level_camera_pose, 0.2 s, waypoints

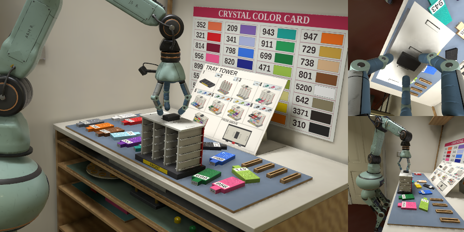R 3 330 1301, 3 100 0, 74 -3 67, 55, tips 0 -36 147, 31 18 147, -30 18 146. Base. Camera 527, 1 26 97, 100 -5 0
R501583575503600500574497567055t500500500i500500500m500500500 B500500500

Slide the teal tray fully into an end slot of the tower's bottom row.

R501582575503600500574497567054t500501500m499500501
